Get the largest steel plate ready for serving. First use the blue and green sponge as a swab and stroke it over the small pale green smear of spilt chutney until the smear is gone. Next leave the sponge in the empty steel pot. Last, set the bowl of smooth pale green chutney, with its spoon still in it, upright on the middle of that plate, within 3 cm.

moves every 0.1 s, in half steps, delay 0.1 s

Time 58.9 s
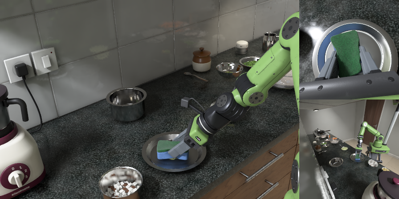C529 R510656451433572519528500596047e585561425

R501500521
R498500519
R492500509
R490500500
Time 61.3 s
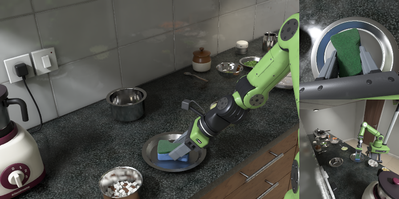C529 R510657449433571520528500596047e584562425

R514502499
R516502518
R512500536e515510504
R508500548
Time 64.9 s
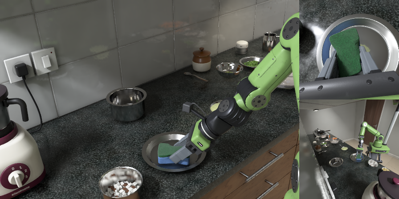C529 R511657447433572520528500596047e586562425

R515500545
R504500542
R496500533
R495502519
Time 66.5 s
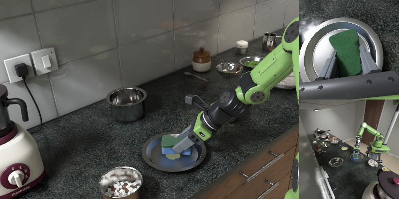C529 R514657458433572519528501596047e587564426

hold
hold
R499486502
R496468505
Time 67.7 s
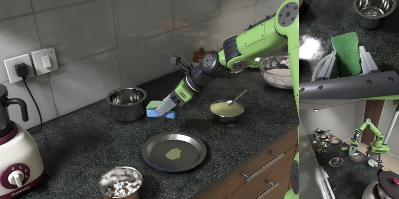C529 R502629474436570530542499591047e577551418

R437486590505528507500
R436494592507528508500
R434500591507528508500
R438508589507526508500
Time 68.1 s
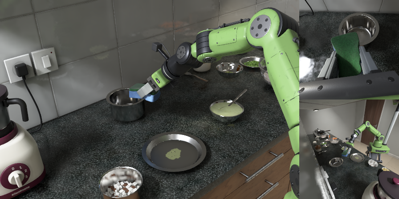C529 R488625494440566544559499581047e563559424

R441514586508526509500
R448520576508524506500
R463518555506518505500
R476510532505510504500
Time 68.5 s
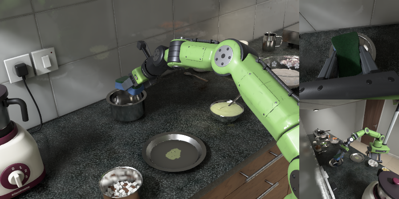C529 R475628513445561557573500569047e545578428

R493504515
R500500503503502500500
R503498500
hold
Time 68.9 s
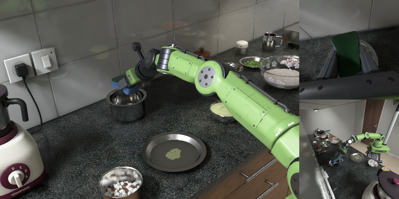C529 R471629517447559561576500565047e538587428

R501500498502500501500
R503510497
R504522495
R503538497
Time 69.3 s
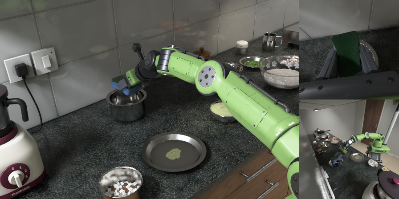C529 R471631517447559561576500565047e538587428

R503548497
R503542497
R503528497500500500535
R503514497
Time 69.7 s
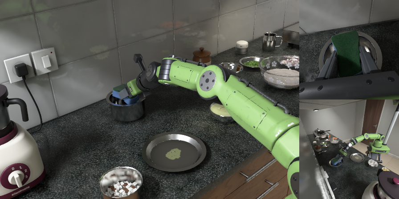C529 R471640517447559561576500565047e539592429

hold
R501496498
hold
hold
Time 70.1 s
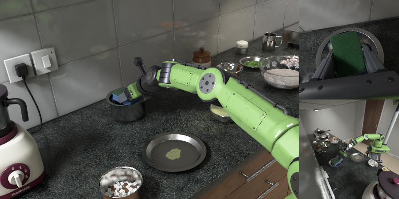C529 R471642517447559561576500565070e539593429

hold
hold
R505482494
R509464489500500500460
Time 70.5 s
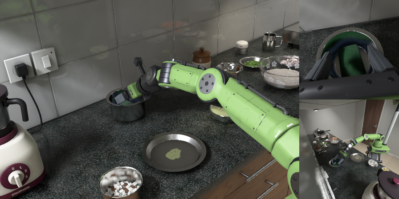C529 R471642517447559561576500565082e539593429

R519442480500500497460
R537430471500498490460
R574454462502494476460
R607492458502492463462
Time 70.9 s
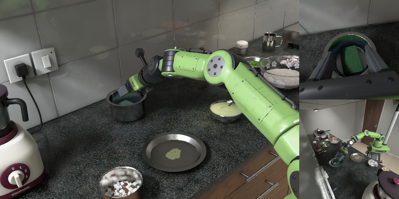C529 R476632514449560561576497565064e545579428

R624514459501490457500
R626522458498488455500
R628524457497488453500
R626524456495486455500
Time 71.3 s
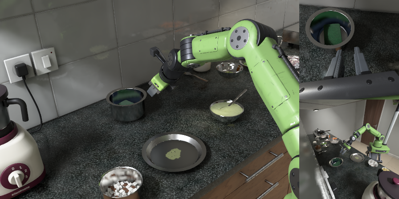C529 R500633505464573559566475571026e556562424

R626524456493486455500
R628524457491486454500
R628522457490484456500
R625522457488482457500
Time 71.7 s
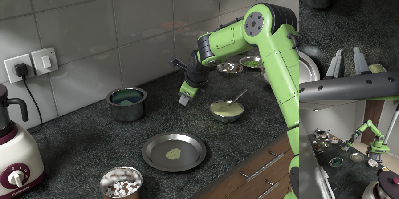C529 R527638495485583553548459578026e562552418

R618520459489484460500
R606518462488486464500
R577512472490490474500
R547508484494494485500
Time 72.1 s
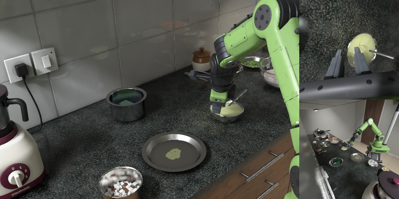C529 R552643487504589545525455586026e566548415

R522502492496498492500
hold
R501498498
hold
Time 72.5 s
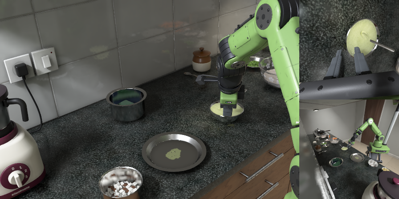C529 R558644485509590543519456588026e566547415

hold
hold
R500506500
R499516504
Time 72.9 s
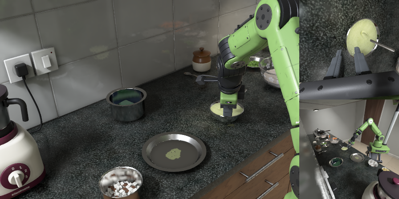C529 R558644485510590543519456588026e566547415

R501526508
R503530513
R503530513
R503526513
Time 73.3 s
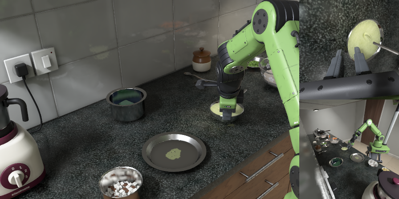C529 R558650487510590543519456588026e566551418

R502522510
R502516507
R503506503
hold
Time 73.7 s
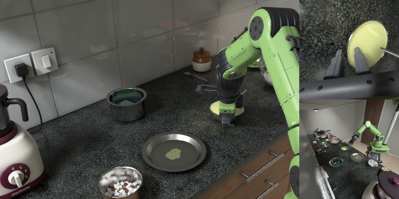C529 R558655489510590543519456588026e565556422

R501498498
R500498497500500500474
hold
hold
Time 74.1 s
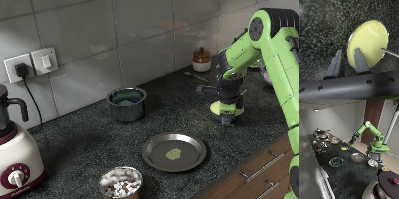C529 R559656489510590543519456588026e565556422

hold
hold
hold
hold
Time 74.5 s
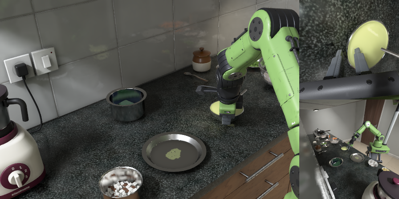C529 R559656489510590543519456588024e565556422

hold
hold
hold
hold
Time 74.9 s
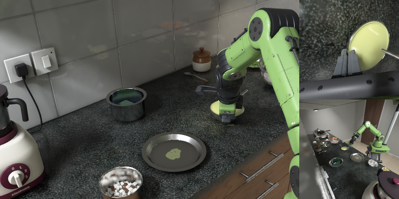C529 R559656489510590542519457588005e565556422

hold
R500492497
R500486497
R495472496
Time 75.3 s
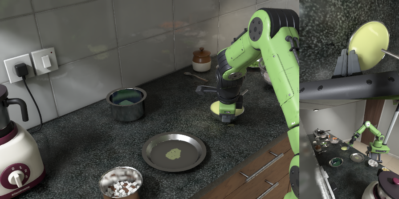C529 R559656489510590542519457588005e565556422

R493462492
R487454484
R480454476
R467466465
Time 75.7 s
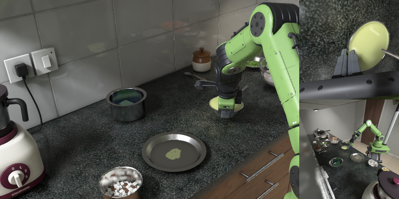C529 R557649487509590542519457588005e565552418

R455482453
R444492445
R441496439
R441498439
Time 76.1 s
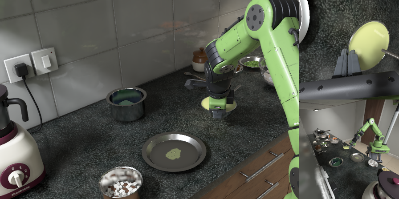C529 R547645478510590542519457588005e560546413

R441498439
R441496439e472494480
R441496439e470496480
R441498439
